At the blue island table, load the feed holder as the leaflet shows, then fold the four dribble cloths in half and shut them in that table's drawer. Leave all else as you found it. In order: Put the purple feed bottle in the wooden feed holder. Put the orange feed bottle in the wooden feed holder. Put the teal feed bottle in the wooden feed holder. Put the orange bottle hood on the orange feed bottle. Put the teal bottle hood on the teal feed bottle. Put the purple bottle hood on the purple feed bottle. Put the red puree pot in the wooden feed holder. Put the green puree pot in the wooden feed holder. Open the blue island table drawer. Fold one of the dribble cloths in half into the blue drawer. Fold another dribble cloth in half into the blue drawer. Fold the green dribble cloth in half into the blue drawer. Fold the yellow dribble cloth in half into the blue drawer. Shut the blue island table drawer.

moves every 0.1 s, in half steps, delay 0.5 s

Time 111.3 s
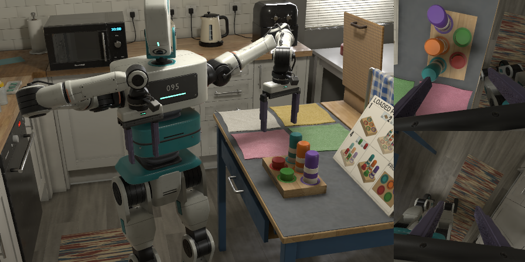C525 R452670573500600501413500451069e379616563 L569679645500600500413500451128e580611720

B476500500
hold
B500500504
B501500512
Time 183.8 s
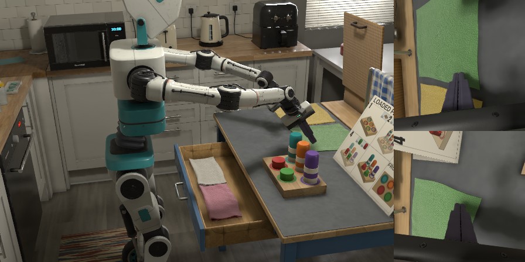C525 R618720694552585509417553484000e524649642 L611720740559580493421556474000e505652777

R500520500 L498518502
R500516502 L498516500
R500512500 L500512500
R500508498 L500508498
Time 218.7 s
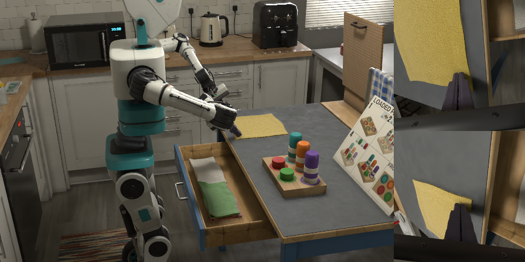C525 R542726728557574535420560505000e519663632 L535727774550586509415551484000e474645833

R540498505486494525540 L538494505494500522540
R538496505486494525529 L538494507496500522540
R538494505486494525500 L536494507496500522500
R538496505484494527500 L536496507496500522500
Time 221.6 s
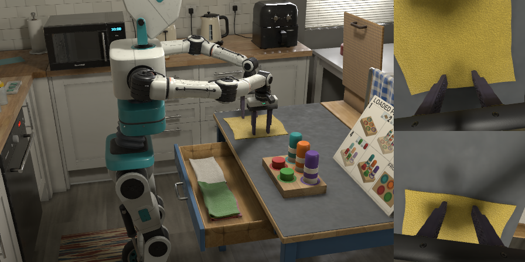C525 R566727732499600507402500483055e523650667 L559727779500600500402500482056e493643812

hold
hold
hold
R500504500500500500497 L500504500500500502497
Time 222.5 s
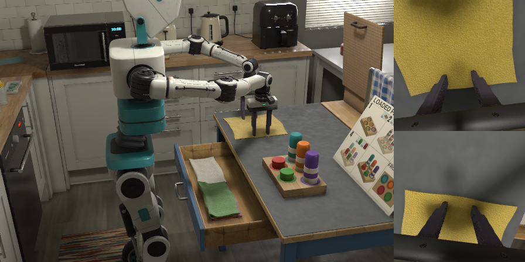C525 R566728732500600506402501482053e522650668 L559728779501600500402501482053e494643812

R502504498500500500497 L500504500500500500497
hold
R500504500500500500497 L500504500500500500497
hold
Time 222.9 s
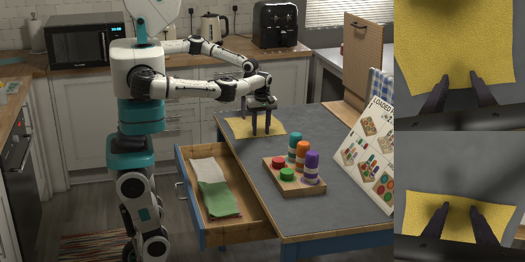C525 R566728732500600506402501482048e522650668 L559728779500600500402500482048e494643812

R502504500500500500497 L500504500500500500497
hold
R500504498500500500497 L500504500500500500497
hold
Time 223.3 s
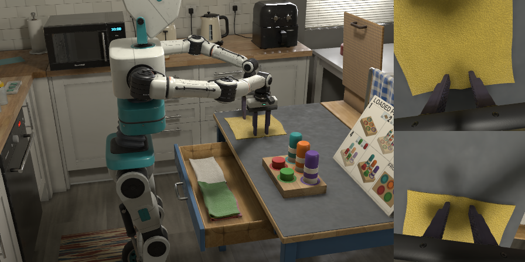C525 R566728732500600507402501482042e522650667 L559728779500600500402500482043e494643812

R502504498500502500497 L500504500500500502497
hold
R500504500500500502497 L500504500500500500497
hold
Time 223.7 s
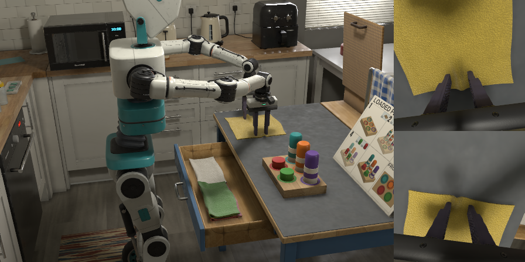C525 R566728732500600507402501482037e522650667 L559728779501600500402501482037e494643812

R500506498500500500497 L500504500500500500497
hold
R500504498500500500497 L500504500500500500497
hold
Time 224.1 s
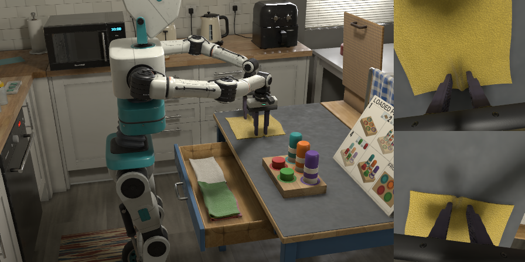C525 R566728732500600507402501483032e523650667 L559728779500600500402500482032e494643812

R502504498500500500497 L498504500498500500497
hold
R502504498500500500497 L500504500500500502497
hold
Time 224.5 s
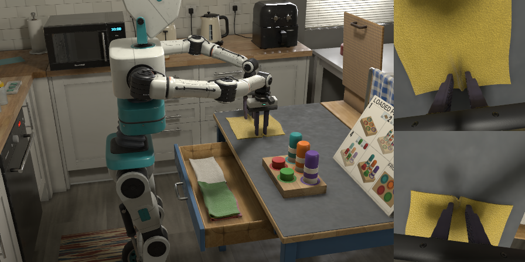C525 R566728732500600507402501482027e523651667 L559728779500600501402500482027e494643812

R500504498498502500497 L500504500500500500497
hold
R500504498500500500497 L500504502500500500497
hold
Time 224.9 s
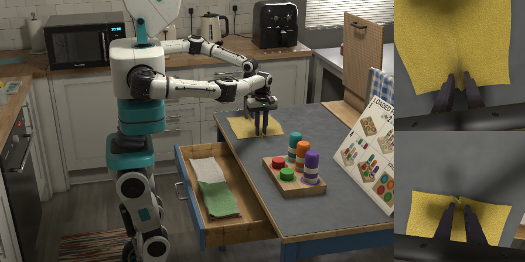C525 R566728732500600507402501482022e523650667 L559728779501600500402501482022e493643812

R500506498500500502497 L500504500500500500497
hold
R500504500500500500497 L498504500500500500497
hold
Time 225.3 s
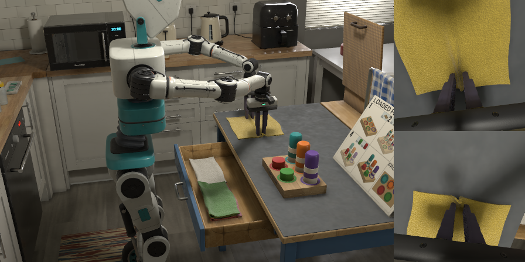C525 R566728732500600507402501483017e523650667 L559728779500600500402500482017e494643812

R500504498500500500497 L500504500500500502497
hold
R498506498500500502497
hold
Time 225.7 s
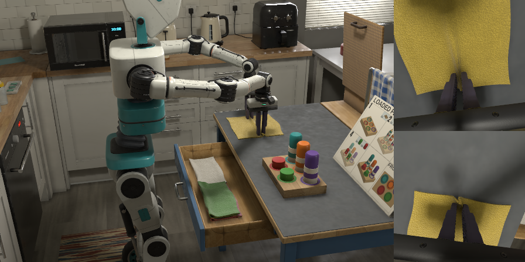C525 R566728732499600507402501483013e522650667 L559728779501600500402501482011e494643812

hold
L500504502500500500507
hold
R498506498498500502507
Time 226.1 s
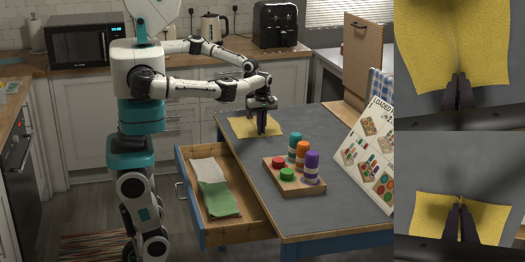C525 R567728732500600507402502482006e523650667 L559728779500600500402500482005e494643812

hold
hold
hold
hold
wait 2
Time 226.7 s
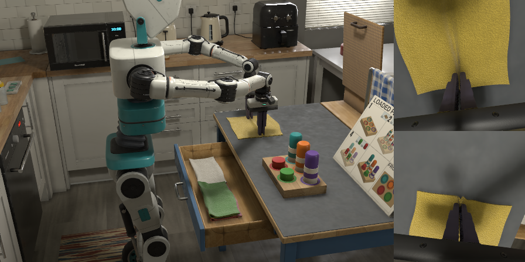C525 R567728732500600507402501482003e522650667 L559728779500600500402500482005e494643812

R498506498500500500540
R498506498500500500540
R498504498500500502535
hold
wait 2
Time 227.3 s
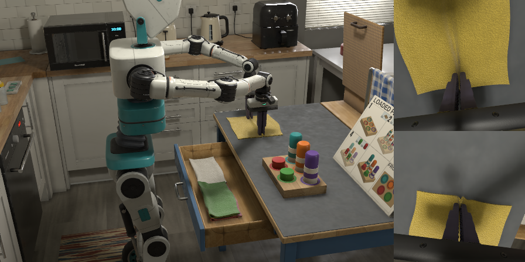C525 R567728732500600507402501482004e522650668 L559728779500600500402500482005e494643812

R498500500
R498492500
R498488500 L500502500
hold
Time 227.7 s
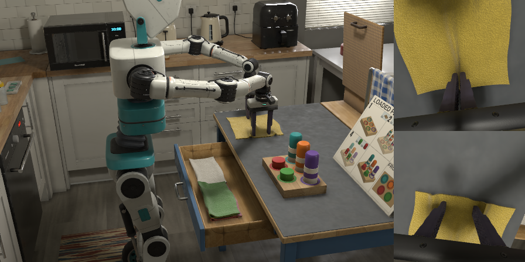C525 R567728731500600507402501482059e523650667 L559728779500600500402500482005e494643812

hold
hold
R496502500500500500497
R490502501
R490502499
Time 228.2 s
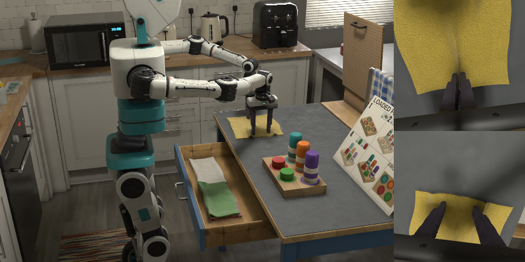C525 R566726731499600507402500482060e523650667 L559728779500600500402500482005e494643812

R490504499500500500497
R494506500
R498508500
R500510500
R500510500
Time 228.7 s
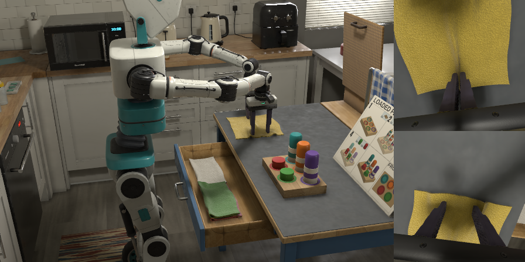C525 R565726731499600507402501482057e523650666 L559728779500600500402500482005e494643812

R500506498500500500497
hold
hold
R500506500498500500497
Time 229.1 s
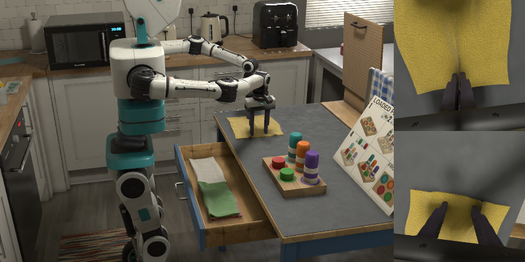C525 R564727731499600507402501482054e523650665 L559728779500600500402500482005e494643812

hold
R502504500500500500497
hold
R502504498500500500497
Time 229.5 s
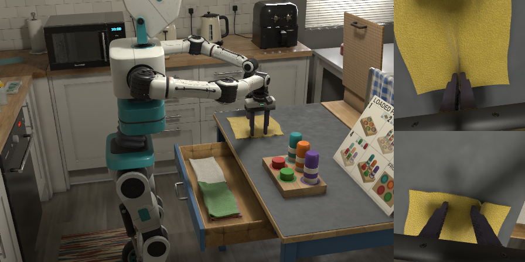C525 R564728731499600507402501482051e523651665 L559728779500600500402500482005e494643812

hold
R502504500500500498497
hold
R502504500500500500497
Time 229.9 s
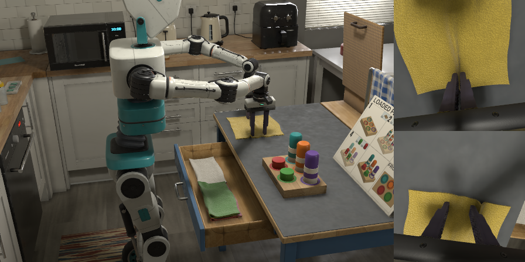C525 R564728731499600506402500482046e523651665 L559728779500600500402500482005e494643812

hold
R502504500500500500497
hold
R502504500500500498497
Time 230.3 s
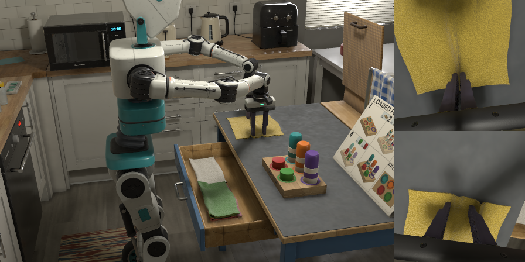C525 R564728731499600507402500483041e523651665 L559728779500600500402500482005e494643812

hold
R502504498500500500497
hold
R502504500500500500497
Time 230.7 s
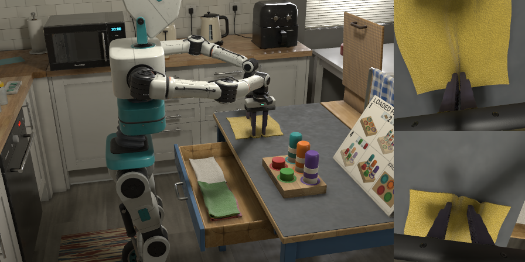C525 R564728731499600507402500483035e523651666 L559728779500600500402500482005e494643812

hold
R500504500500500500497
hold
R502504500500500500497
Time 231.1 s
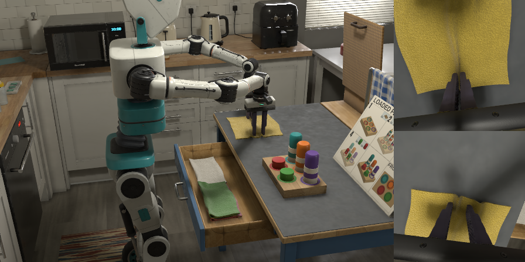C525 R564728731499600507402500483030e523650665 L559728779500600500402500482005e494643812

hold
R502504500500500498497
hold
R500504498500500500497
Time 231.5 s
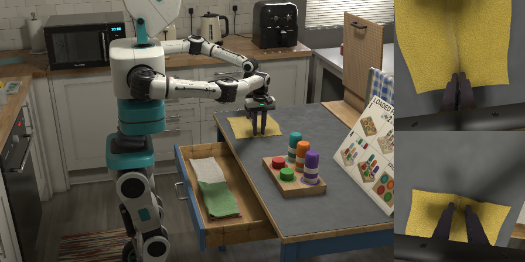C525 R564728731499600507402500483025e523651665 L559728779500600500402500482005e494643812

hold
R502504500500500500497
hold
R500504500500500500497
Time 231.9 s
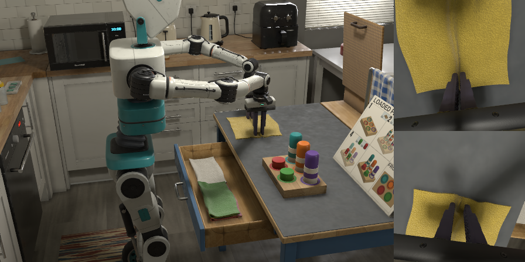C525 R564728731499600507402501483020e523650665 L559728779500600500402500482005e494643812

hold
R500504498500500500497
hold
R500506500500500500497
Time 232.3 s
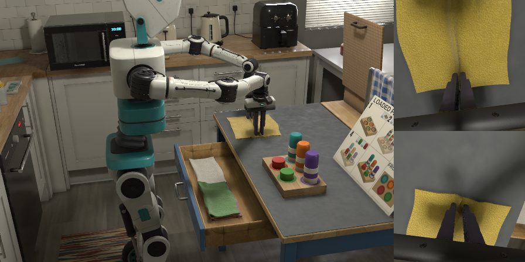C525 R564728731499600507402501483016e523650665 L559728779500600500402500482005e494643812

hold
R498506498500500502497
hold
hold
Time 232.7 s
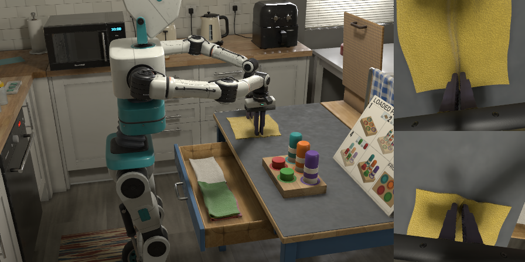C525 R564728731500600507402501483011e523650665 L559728779500600500402500482005e494643812

R498506498
L500502502
R500500498 L500496502
R500492498 L500488500
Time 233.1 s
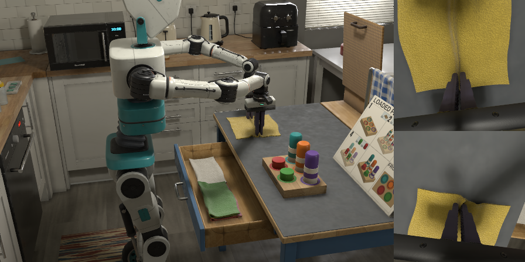C525 R564728731500600507402501483006e523650665 L559728779500600500402500482005e494643812

R498486500 L500484500
R498484500 L500482500
R500484500 L502482500
R502482500 L502482500
R502474500 L500476502
R500468500 L498470502
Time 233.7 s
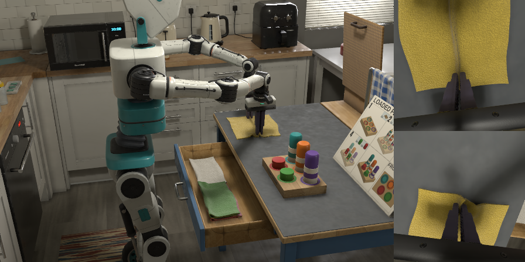C525 R564727731499600507402500483005e523650665 L559727779500600500402500482005e493643812

R500466500 L498468500
R500468500 L500466500
R500468500 L500466500
R500468500 L498468500
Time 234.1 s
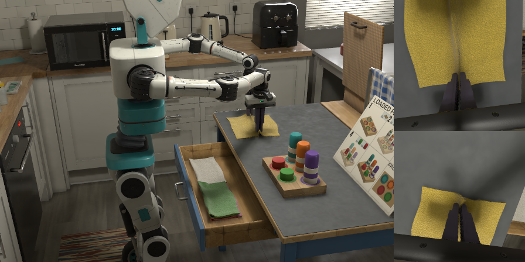C525 R564723731499600507402500483005e523648665 L559723779500600500402500482005e493641813

R500466500 L498468500
R500466500 L500466500e500476498
R500466500 L500466500
R498468498 L498468498
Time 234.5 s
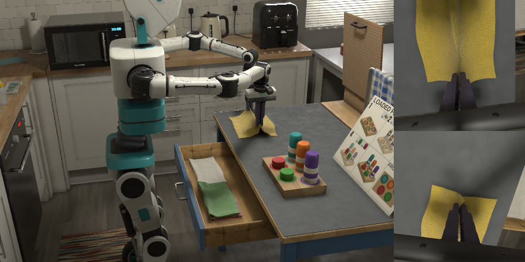C525 R564716731499600507402500483005e524644664 L559716779500600500402500482005e493638814

R496472498 L492472497
R494476500 L488476499
R492478499 L486478499
R492478497 L486478497
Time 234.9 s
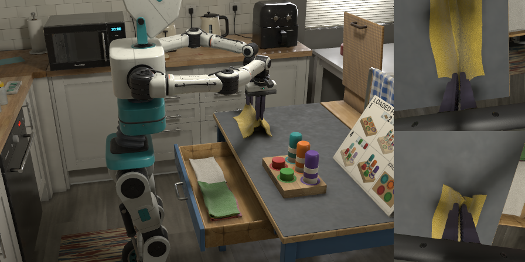C525 R564709732499600507402500483005e524641664 L558710779500600500402500482005e492634814

R492478497 L486478497
R490478499 L486478497
R490478499 L486478499
R492480499 L486480499
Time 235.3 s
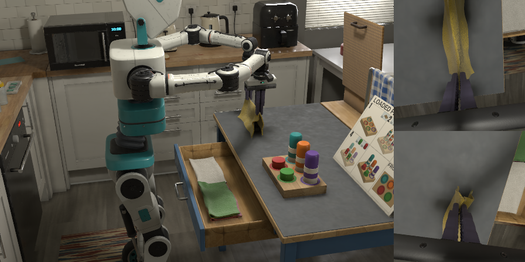C525 R564703731499600507402500483005e524638663 L557703779500600500402500482005e491631815

R496488498 L492488499
L498496500
R500500500
hold
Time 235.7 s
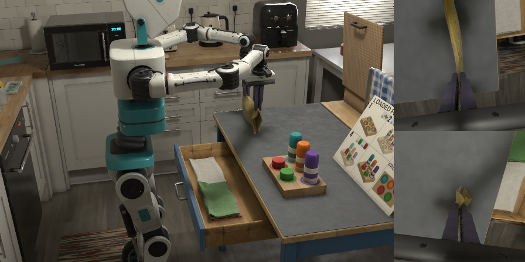C525 R562698731499600507402500483005e524635661 L554698778500600500402500482005e489628817

hold
hold
hold
hold
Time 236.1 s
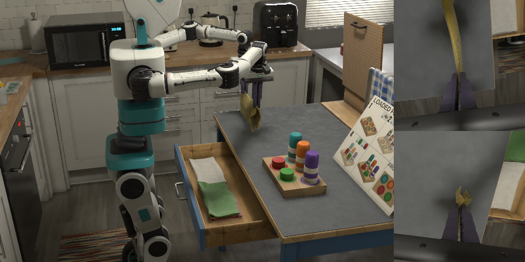C525 R560694731499600507402500483005e524634661 L552694778500600500402500482005e488627818

hold
hold
hold
hold
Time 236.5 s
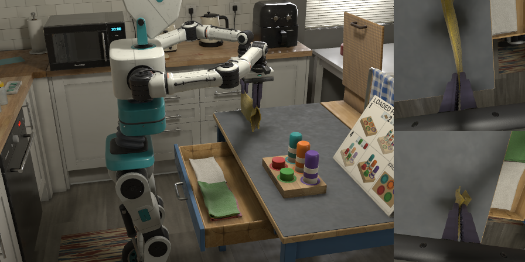C525 R560694731499600507402500483005e524634661 L552694778500600500402500482005e488627818

hold
hold
hold
hold
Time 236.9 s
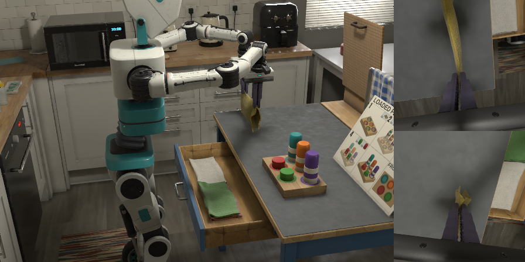C525 R560694731499600507402500483005e524634661 L552694778500600500402500482005e488627818

hold
hold
hold
hold
